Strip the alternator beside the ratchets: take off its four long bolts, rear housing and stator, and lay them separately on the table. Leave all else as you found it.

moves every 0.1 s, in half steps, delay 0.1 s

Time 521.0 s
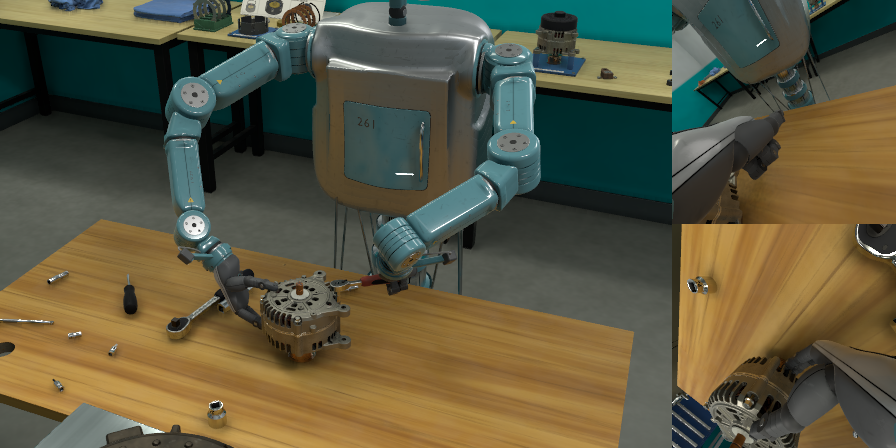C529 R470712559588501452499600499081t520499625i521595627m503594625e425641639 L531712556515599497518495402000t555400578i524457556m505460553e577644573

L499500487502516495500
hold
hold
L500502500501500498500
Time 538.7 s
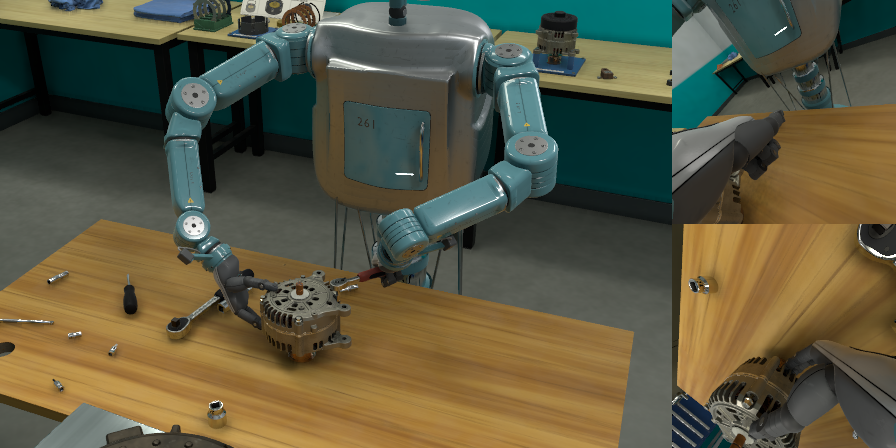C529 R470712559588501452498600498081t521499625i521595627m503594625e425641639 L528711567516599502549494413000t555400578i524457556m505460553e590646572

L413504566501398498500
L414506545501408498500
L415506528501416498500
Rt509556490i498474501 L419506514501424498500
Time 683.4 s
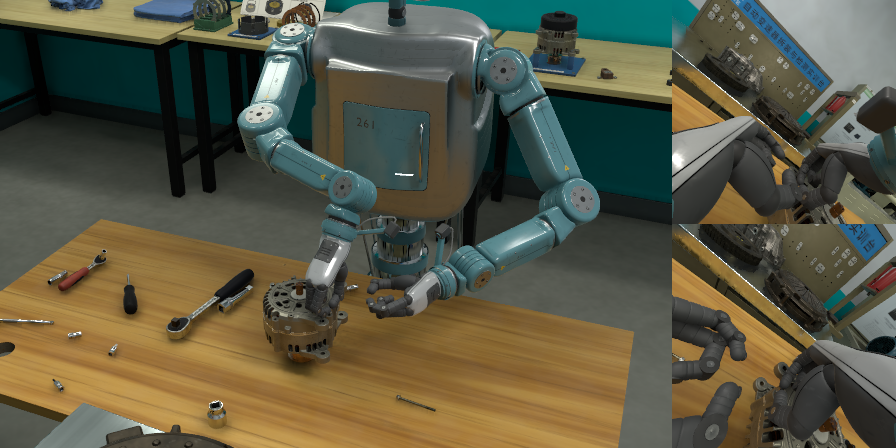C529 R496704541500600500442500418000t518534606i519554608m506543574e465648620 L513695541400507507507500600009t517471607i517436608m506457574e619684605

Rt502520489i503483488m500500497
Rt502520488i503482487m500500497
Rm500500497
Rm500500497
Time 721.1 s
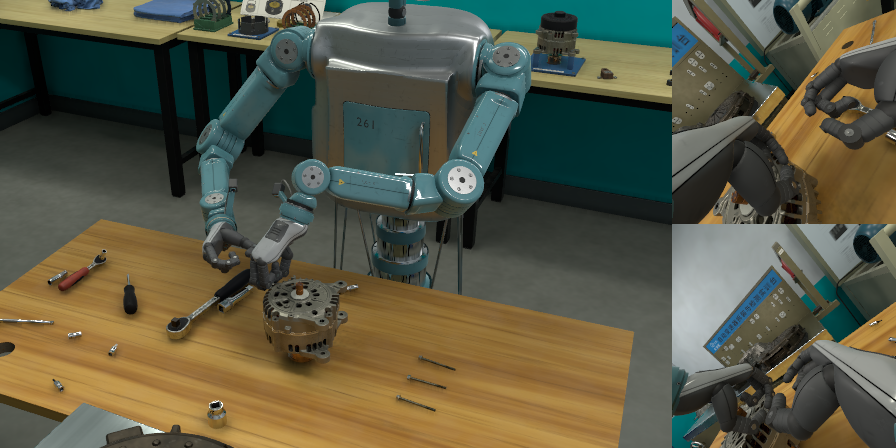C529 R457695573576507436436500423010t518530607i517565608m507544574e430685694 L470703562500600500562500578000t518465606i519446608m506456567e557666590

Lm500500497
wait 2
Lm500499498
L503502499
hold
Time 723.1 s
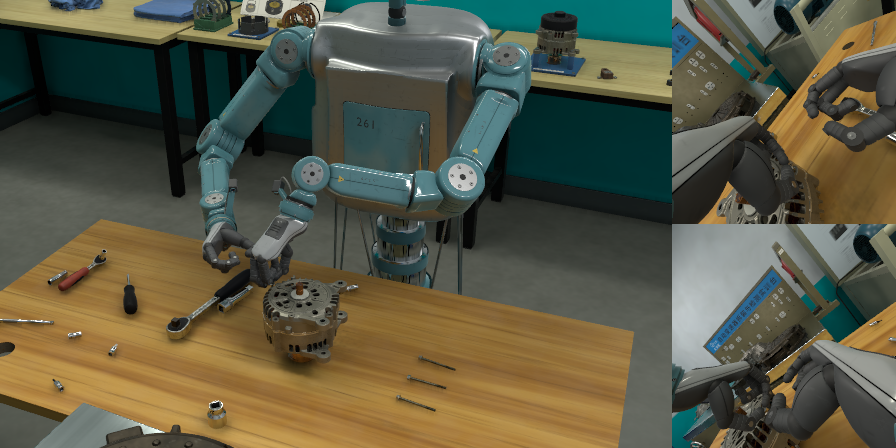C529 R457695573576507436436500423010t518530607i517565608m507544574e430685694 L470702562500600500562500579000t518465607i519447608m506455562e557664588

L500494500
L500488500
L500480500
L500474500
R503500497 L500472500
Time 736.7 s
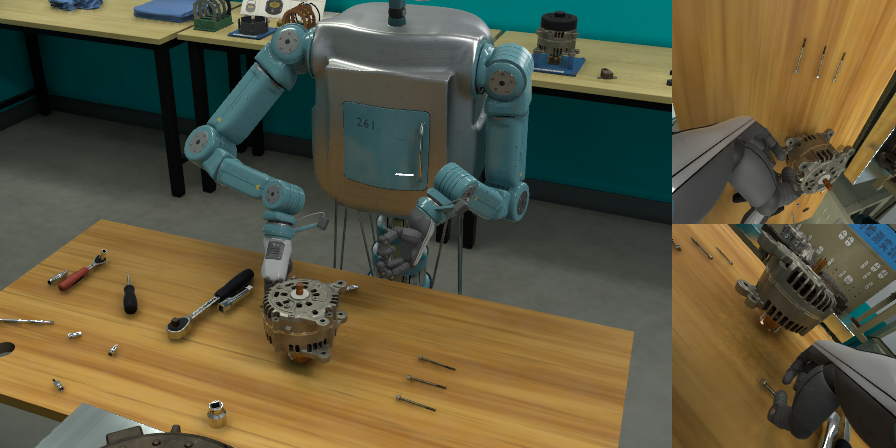C529 R471730589500600498477498403006t518532606i518562607m506544572e428679670 L519695572413500451500400500005t518468607i518438608m506456574e596702649

R501428503478474499500e459462523
R503426503477470498500m500500501
R503428503477468498500
R503430497477468498500
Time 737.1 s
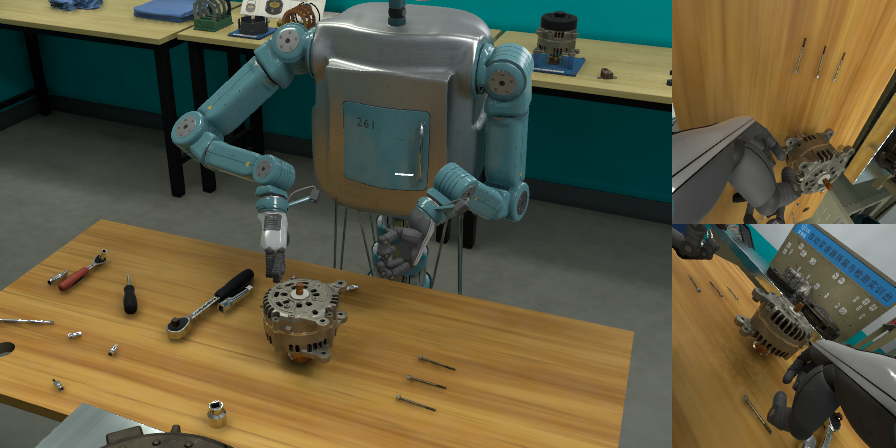C529 R471715590503599484495484401007t518532606i518563608m506544574e420672675 L519694572413500451500400500005t518468607i518438608m506456574e596702649

R506436487477470498500
R509444469477470498500
R511454457477470496500
R512460448477470496500
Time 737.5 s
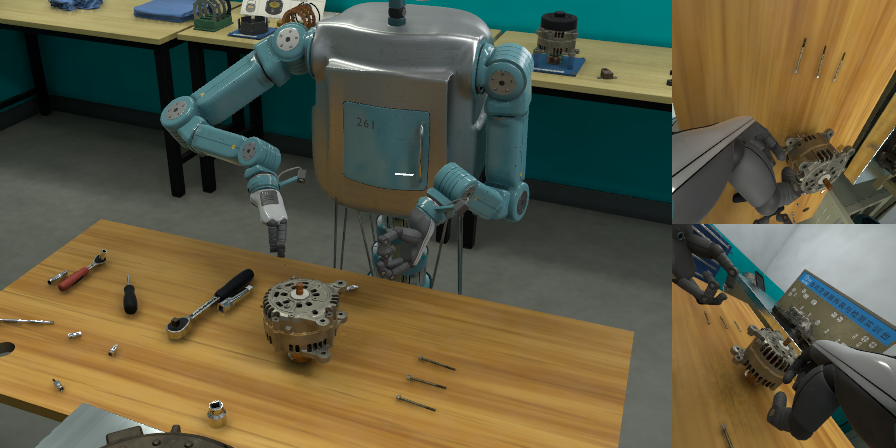C529 R473701586509594468517467407007t517532606i518563608m506544574e414665678 L519695572413500451500400500005t518468607i518438608m506456574e596702649

R512466453481474498500
R511476466485482500500
R507486479491488500500
R502494490
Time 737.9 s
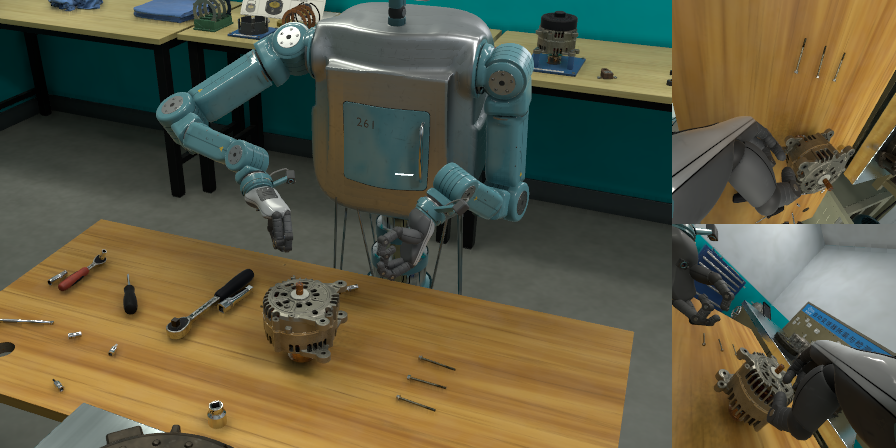C529 R476693576517589458533455417007t517532606i518563608m506544574e413661673 L519695572413500451500400500005t518468607i518438608m506456574e596702649

hold
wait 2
Rt507504502i499505504m500500503
Rt531518501i498528510m499504523
Rt544535491i500555505m497541549
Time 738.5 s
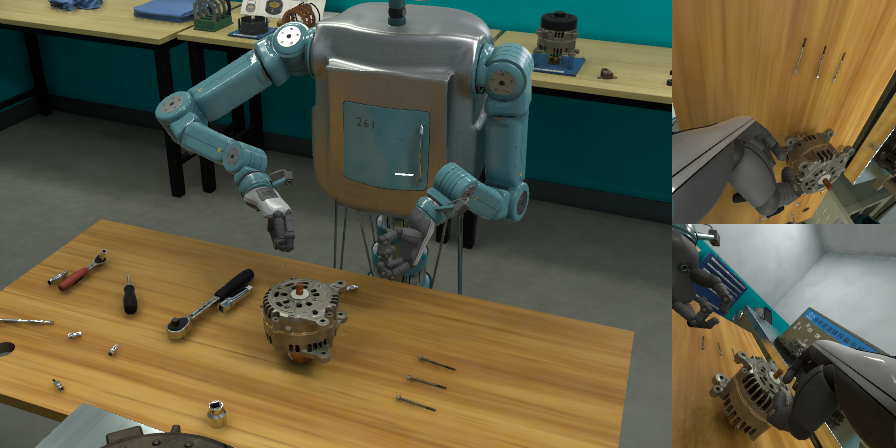C529 R476693575518589457535453419007t519532607i517564609m506543575e413660672 L519695572413500451500400500005t518468607i518438608m506456574e596702649

Rt539549477i505568487m497594534
Rt514554467i508547483m499599504
Rt493541473i508521487m502565481
Ri506509492
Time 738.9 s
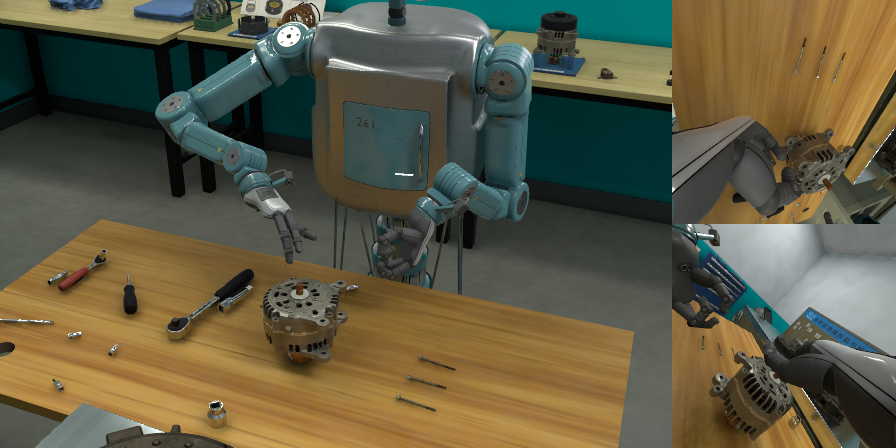C529 R476693575518589457535454419035t570581589i520634605m503627621e413660672 L519695572413500451500400500005t518468607i518438608m506456574e596702649

Rt493508494i504505494m501508492
Rt496503499m500505495
Rm500504496 Lt500502503i499497505m500500503
Rt498500501i500499500 Lt500512512i498486514m499499517
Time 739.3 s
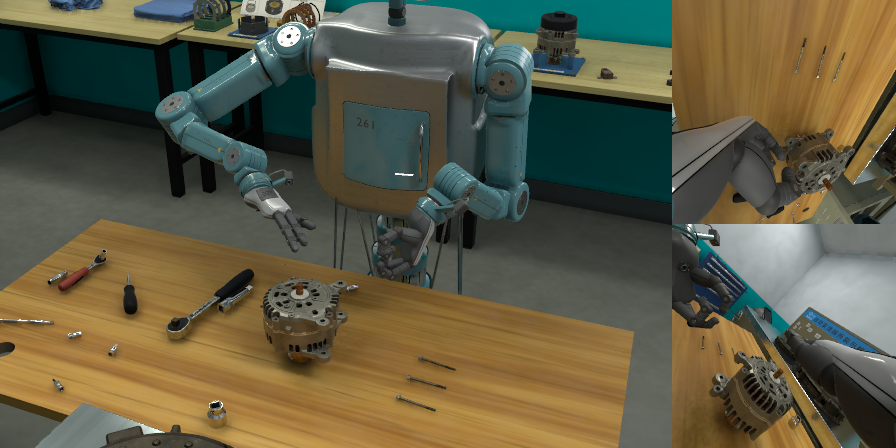C529 R476693575518589457535453419028t558604573i526642599m504651604e413660672 L519695572413500451500400500005t518468607i518438608m506456574e596702649

Rt499500501i500499500 Lt500526517i499471517m498481539
Ri500503496 Lt499537513i501465511m496448546
Lt498531505i502474502m498445532
Lt498518499i505486498m500457511
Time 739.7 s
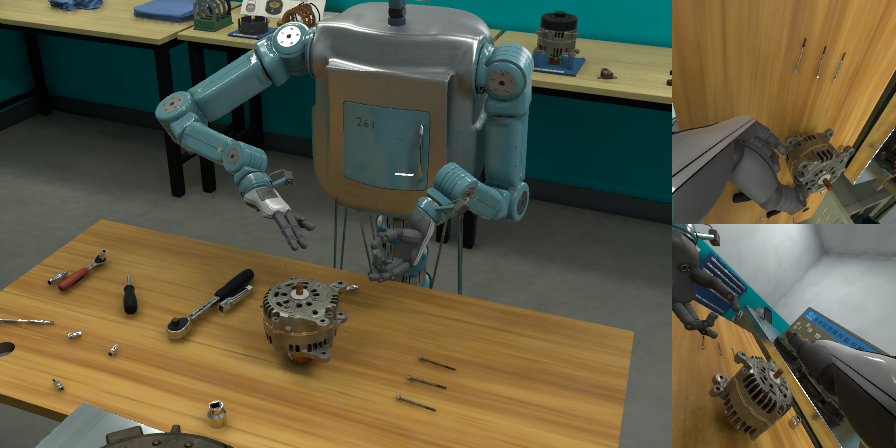C529 R476693575518589457535454419027t556604574i526638603m504653602e413660672 L519695572413500451500400500055t518493624i516408626m504438615e596702649

Rt501500500 Lt498508498m501480500
hold
Rt501500500
R502500496498500499500t499500500 Lt500492501i500505501m500504500
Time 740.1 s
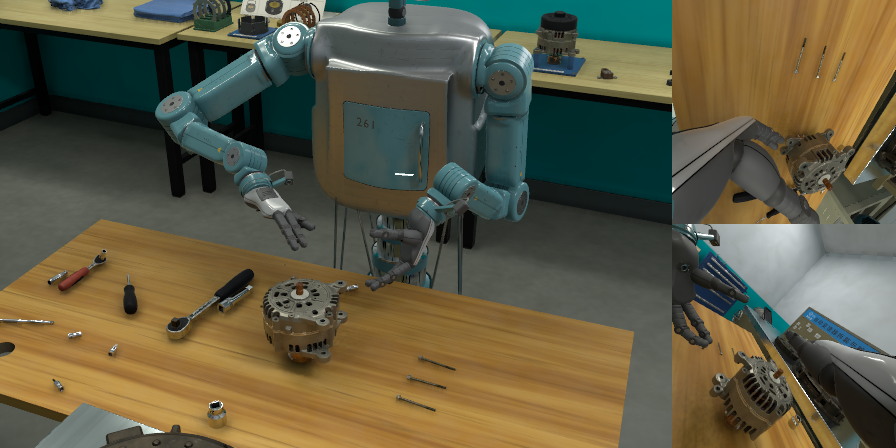C529 R476693575518589457535453419029t557603574i526640601m504653602e413660672 L519695572413500451500400500096t515512623i521395624m504395625e596702649

R503502493 L500502500t500489501i500511501m500511500
R507506485t499500500 L498504499t500488501i500512501m500512500
R511510474501500498500 L496504498t500488500i500511500m500512500
R516510464499500497500 L496506498t500488500i500511500m500512500
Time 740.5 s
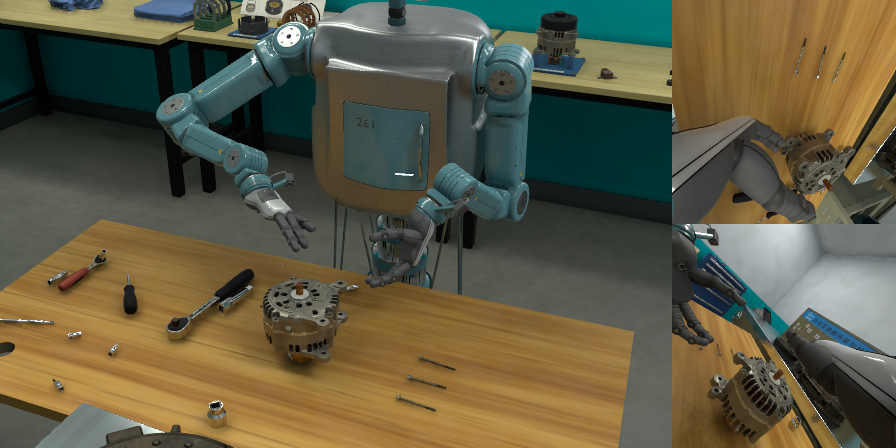C529 R477693574518588456534453419028t556604574i526640601m504653602e414661671 L519695572413500451500400500082t515501624i521405626m504404625e596702649

R518512455 L496508498t500488500i500511500m500512500
R520514452499500497500 L496508500t500488500i500511500m500512500
R522516451497500497500 L495508498t500489500i500511500m500512500
R522516451 L495510498t500499500i500501500m500501500
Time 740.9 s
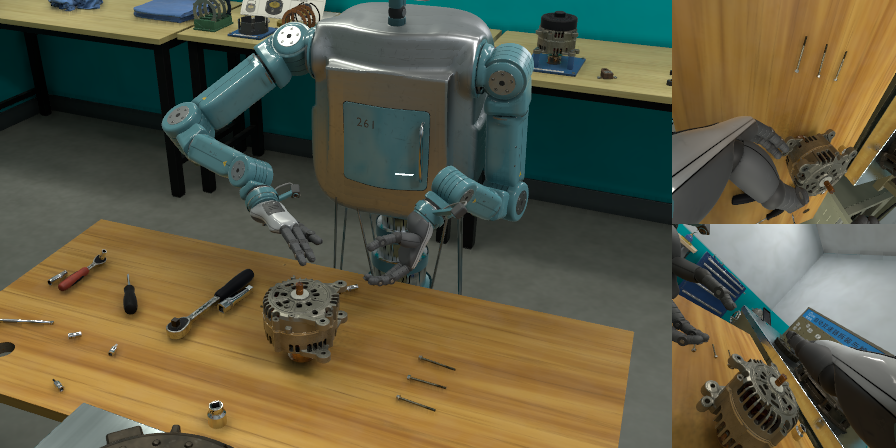C529 R480696565520588456534452419028t555604574i526640601m504653602e419664663 L518696572413500451500400500053t515487625i521419626m504419625e595702649

R522516451496500498500 L495510498t501489498i500508499m500504499
R522514451497500497500 L494508499t500499500i500504500m500504500
R519516454 L494508499t500497500i500504500m500505500
R517516457 L495508498502498501500t500491499i500507499m500504500
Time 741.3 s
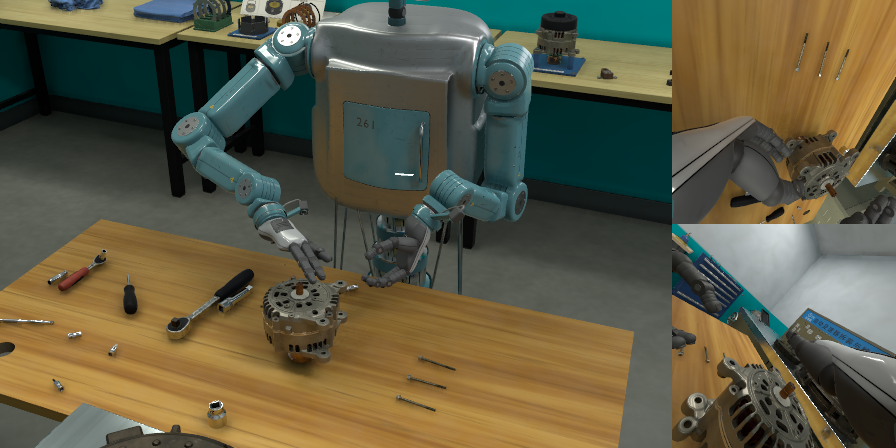C529 R485699554522586455533450420028t555604574i526640601m504653602e425667655 L517698571413500451500400500037t516478624i521427625m504425625e595702650

R516520465498500499500 L496510498t499500500i501500500m500501500
R511522476 L496510498i500499500
R506524487 L496510498m500499500
R502526495 L495508498t500502500
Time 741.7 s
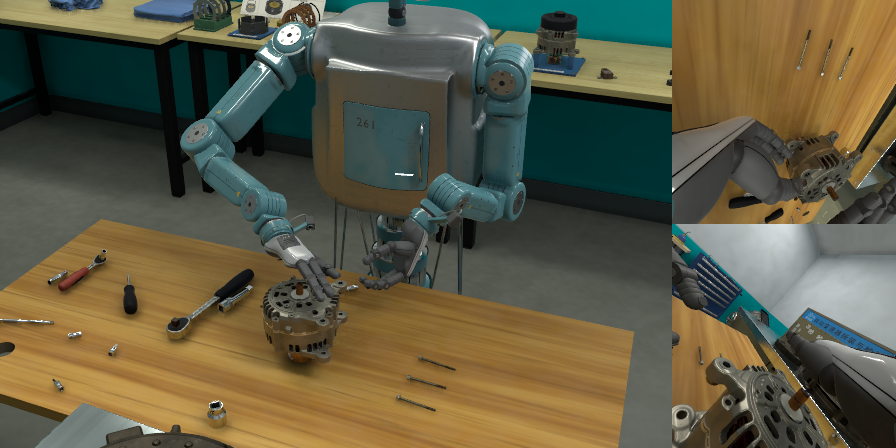C529 R489703547523586454532449420028t555604574i526641601m504653602e431668649 L516700571413500451500400499033t515477624i521429625m504428625e594702650

R501524498 L495508498i500499500
R500520500 L495508498
R500514500 L495510498
R500508500 L493508497
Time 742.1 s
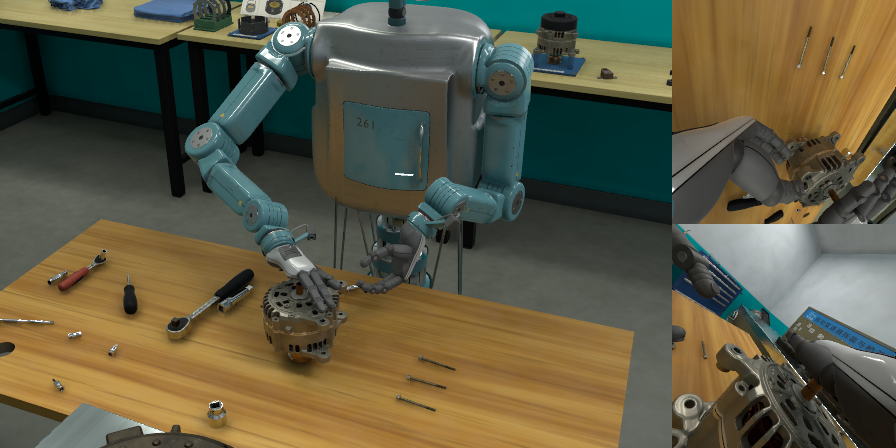C529 R489708546522586454533449420028t555604574i526641601m504653602e433670649 L514702571413500451500400499036t515479624i521428625m504428625e593702650

L489506495
L483504490
Ri500499500 L477504488
Ri501503496 L472502485
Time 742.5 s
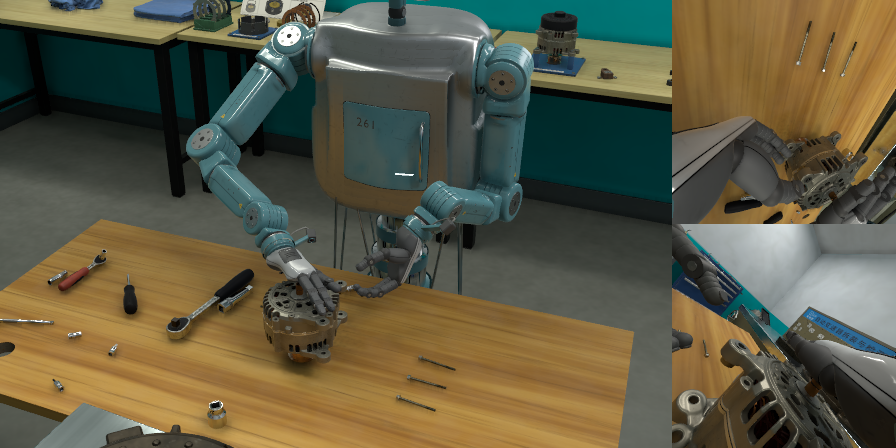C529 R489709546522586454533449421028t555604574i526641601m504653602e433670649 L512703569413500450500400500036t515479624i521428625m504428625e591702649

L470500484
L469498482e478500477
L472500483e487500475
Ri500503496 L479500488e493500477
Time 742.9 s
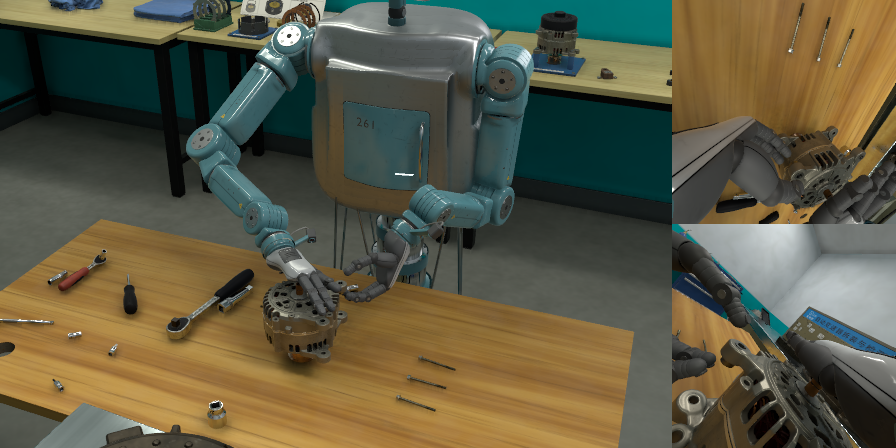C529 R489709546522586454532449420028t555604574i527641601m504653602e433671649 L506704566413500451500400500036t515479624i521428625m504428625e586702645

Ri500499500 L486500492e496500485
Ri500503496 L492500494e495498491
Le497498497
L498500499
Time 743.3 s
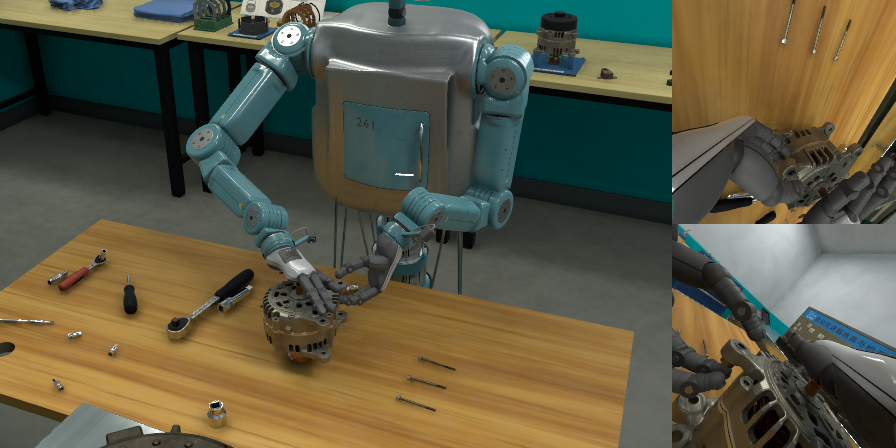C529 R489709546522586454532449420028t555604574i526639602m504653602e433670649 L502704564413500451500400500036t515479624i521428625m504428625e585702641

hold
Ri500499500
R500502500i500503496
R500508500
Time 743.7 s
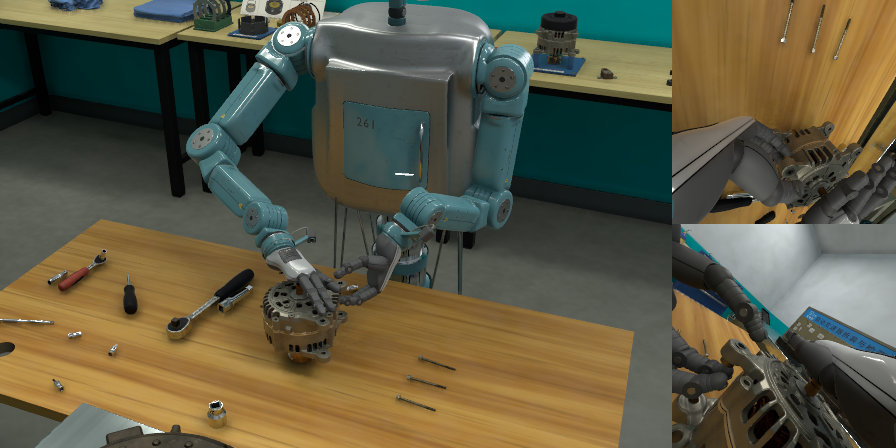C529 R489709546523586454532449420028t555604574i526639602m504653602e433670649 L502704564413500451500400500036t515479624i521428625m504428625e584702641

R500512500
R501514498
R503514499i500499500
R502516501i501503496
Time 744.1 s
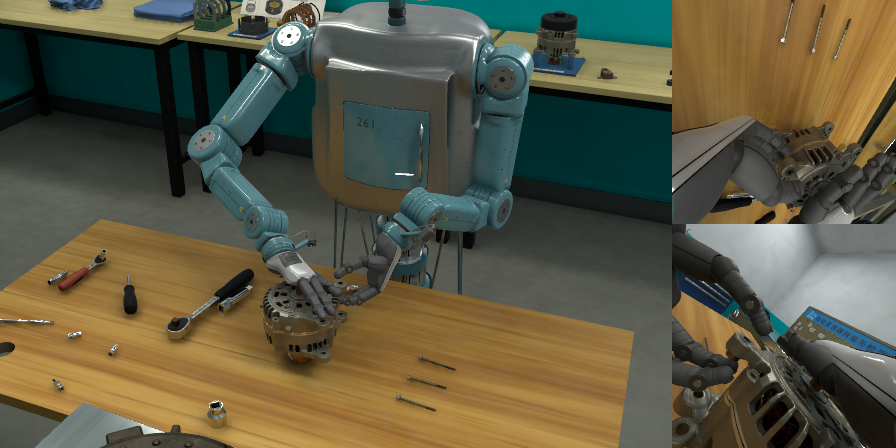C529 R489712546523586454532449421029t555604574i526641600m504653602e434671649 L502704564413500451500400500036t515479624i521428625m504428625e584702641

R500516500
R498520499
R500526500
R499530502501502498500
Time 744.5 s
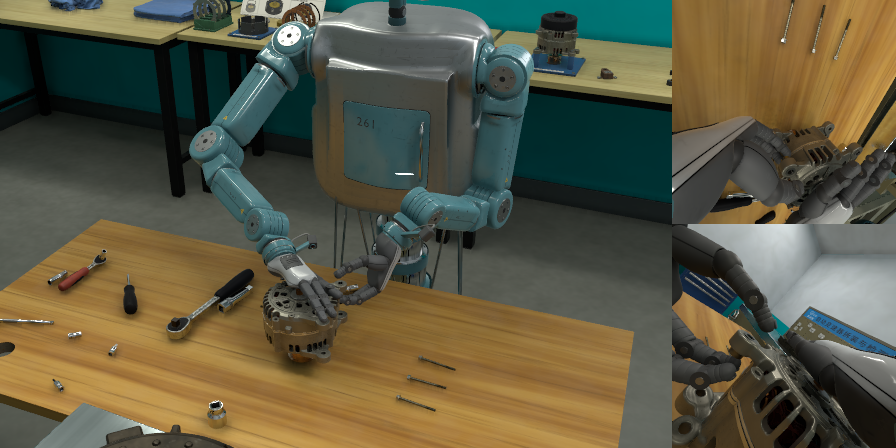C529 R489712545523586454533449421029t555604574i527641600m504653602e435672648 L502704564413500451500400500036t515479624i521428625m504428625e584702641

R498532505i500499500
R498534505i500503496
R496536505i500503496
R497538503
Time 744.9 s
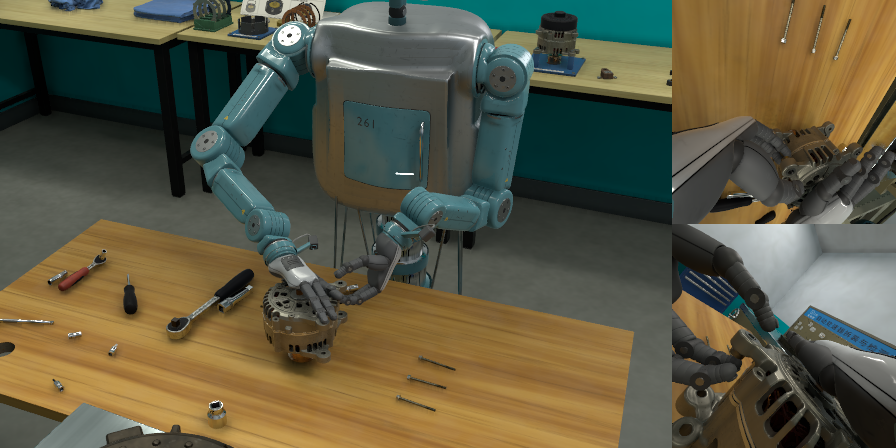C529 R490713545522586454533449420028t555604574i526640602m504653602e436672648 L502704564413500451500400500036t515479624i521428625m504428625e584702641

hold
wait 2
R498538505 Lt500496500i500504500m500504500
Li500505500m500505500
Lt500496500i500505500m500505500
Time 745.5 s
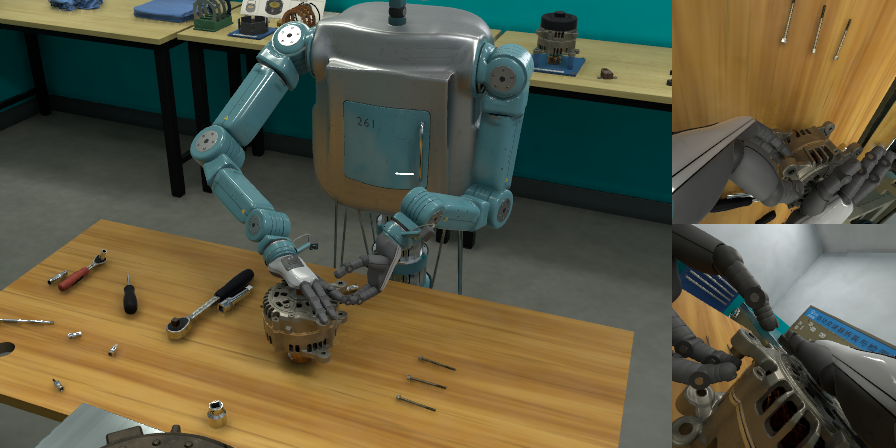C529 R490713545522586454533449420028t555604574i526640601m504653602e436672648 L502704564413500451500400500035t515478624i521428625m504428625e584702641

Lt500497500i500505500m500505500
R497538503 Lt500497500i500505500m500505500
Lt500497500i500501500m500499500
Lt500497501i500499500m500499500
